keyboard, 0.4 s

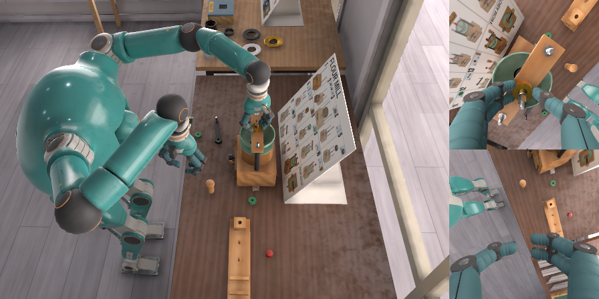R -142 875 627, 0 100 0, 95 0 -33, 19, tips 0 -19 129, 12 17 131, -12 17 130. L 72 984 869, 1 100 1, -88 1 -47, 25, tips 0 21 145, 12 -21 146, -12 -22 147. Base. Camera 1221, -3 79 62, 100 3 0

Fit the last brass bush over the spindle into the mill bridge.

L> z18 thumb 0 8 0 index 0 -11 0 middle 0 -9 0
